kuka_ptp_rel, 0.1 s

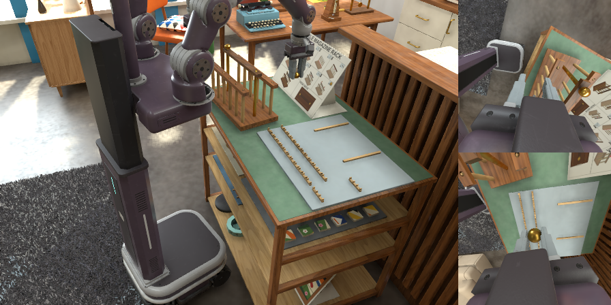R joints 0 26 25 80 -1 49 -78, 511 -201 291, -1 0 -100, 98 -21 -1, 27. L joints 16 4 27 116 0 33 73, 360 263 302, 0 1 -100, 100 -1 0, 38. Torso joints 844. Base. Camera -419 -1084 908, 45 64 -62, 82 -58 -1

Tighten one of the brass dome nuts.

R: PTP_REL {A1 -2.79, A2 -0.80, A3 0.40, A4 0.96, A5 0.16, A6 -0.56, A7 -0.08}
R: GRIP(0.5)
L: PTP_REL {A1 -1.53, A2 3.25, A3 -1.15, A4 -4.14, A5 0.11, A6 1.90, A7 -1.20}
